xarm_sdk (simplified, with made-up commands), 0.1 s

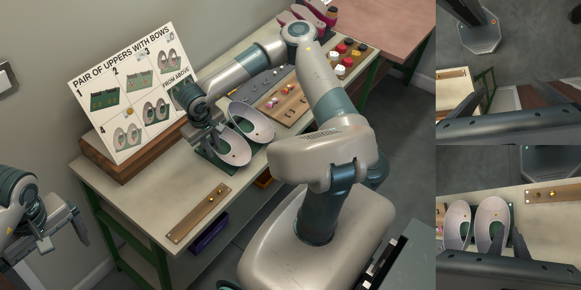R 511 -264 69, -7 -25 -97, 22 94 -25, 22. L 439 307 279, 0 0 -100, 0 100 0, 128. Base. Camera -54 382 1072, 43 -50 -75, -76 -65 0
right.set_servo_cartesian([511.2, -264.4, 69.2, -165.3, -0.6, 167.0])
right.set_gripper_position(146)
left.set_servo_cartesian([438.5, 307.5, 279.4, 180.0, -0.1, -179.9])
left.set_gripper_position(850)
base.move(0.0, 0.0, 0.0)

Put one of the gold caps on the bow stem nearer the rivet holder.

right.set_servo_cartesian([512.3, -258.8, 89.8, -165.9, -0.2, 163.5])
base.move(0.0, 0.1, 0.0)
